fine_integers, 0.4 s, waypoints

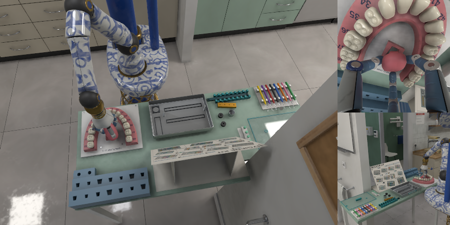R 436 -153 65, 7 8 -99, 10 99 9, 46, tips 0 -33 146, 30 17 145, -23 10 144. Base. Camera 936 14 1030, -48 11 -87, 21 98 0
43598,-15334,6482,1523,30649,1297,4575,0,-3302,14605,2994,1743,14544,-2273,1035,14403,0,0,0

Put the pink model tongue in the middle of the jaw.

43609,-15187,5983,1537,30660,1257,3075,100,-1931,14291,1739,651,14129,-1823,730,14240,21,15,2
